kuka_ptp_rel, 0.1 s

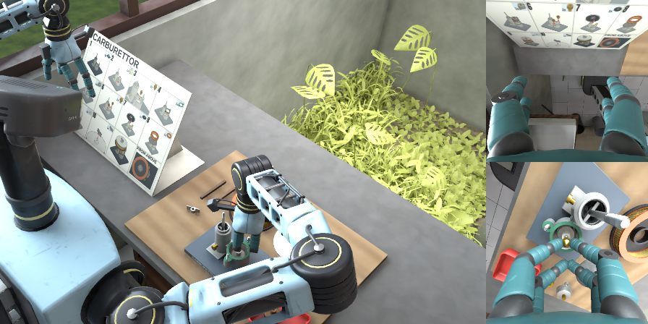R joints 108 39 -113 111 100 -75 34, 429 -122 96, 0 0 -100, 83 56 0, 7, tips 19 -12 131, 19 11 131, -19 7 129, -19 -5 129. L joints 11 106 9 106 -69 104 -72, 371 432 274, 0 0 -100, 0 -100 0, 112, tips 19 66 131, 19 -66 131, -19 -66 131, -19 66 131. Torso joints 641. Base. Camera -143 -593 1054, 55 48 -69, 69 -73 4

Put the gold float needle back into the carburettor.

R: PTP_REL {A1 -0.48, A2 -0.10, A3 -0.22, A4 -0.12, A5 -0.49, A6 0.38, A7 0.06}
R: GRIP(0.0)
